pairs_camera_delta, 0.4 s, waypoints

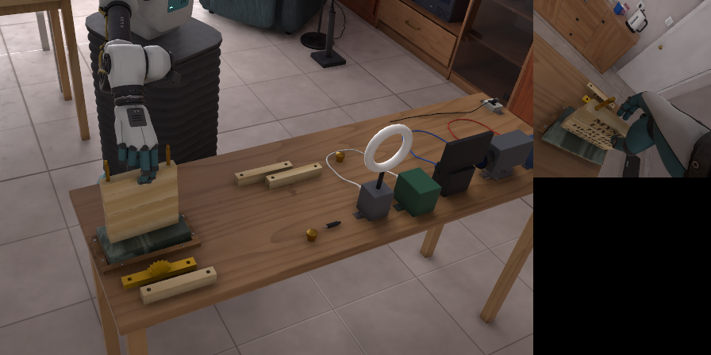R -262 -14 1190, -19 82 53, 47 55 -69, 37, tips 15 21 124, 24 73 125, 6 73 125, -10 40 66, -21 39 60. Base. Camera 968, 8 -77 -63

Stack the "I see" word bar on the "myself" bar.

position x=+17 y=-51 z=-38 rotation rx=-17.3 ry=+0.7 rz=-3.6 grip=+1 thumb thumb_x=+0 thumb_y=-1 thumb_z=+0 index index_x=+0 index_y=+1 index_z=+0 middle middle_x=+0 middle_y=+0 middle_z=+0 ring ring_x=-1 ring_y=+0 ring_z=+0 little little_x=+1 little_y=+0 little_z=+0 | base forward=+0 left=+0 turn_left=+0.0
